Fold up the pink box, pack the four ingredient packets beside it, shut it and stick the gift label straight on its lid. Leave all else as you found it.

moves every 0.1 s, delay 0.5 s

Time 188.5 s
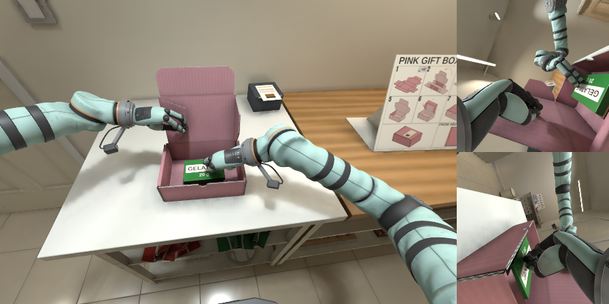C547 R490600327461584537408468476000t511537601i519541605m503541605e591591290 L469581345561572533422561514000t511463602i519459605m503459605e387546276 E492538

R500505500t499500500 L511503462504498508500
R501485500i501500500 L505502474501499506500t500502500i500499500m500498500
R501463500 L493499485497499503500t499506501i500496501m500495500
R499447501499500500500 L487498490495499503500t499512502i500489502m499490501
R499445501498501500500 L486498490494500503500t500509502i500492501m500493501
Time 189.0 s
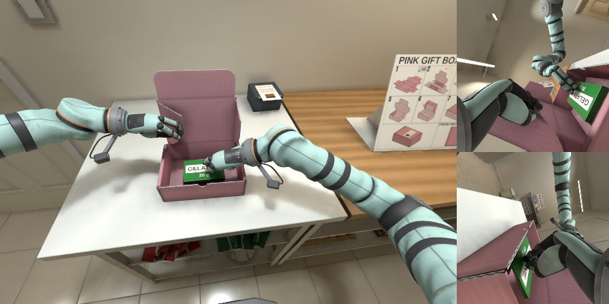C547 R490600327461584537408468475000t511537601i519541605m503541605e591591290 L468582334558573537419557514000t511463601i519459605m503458605e381544268 E492538

R498450503497501501500t499497501i500501500m500501500 L486499489494500502500t501509501i500490500m500492500
R498457506495501502500t499494501i500504501m500504500e491476514 L486499490495499502500t501503501i499496499m500497500
R498465508494502502500t499487501i500511501m500510500e491481511 L487499491495499502500t501506501i499493499m500494500
R498471508494503502500t499492501i500507501m500506500e492483509 L487499492495500502500t501503501i499496500m500497500
R498475508495503501500t500490501i500510500m501510500e492485508 L487499492494500503500t501506501i499493500m500493500
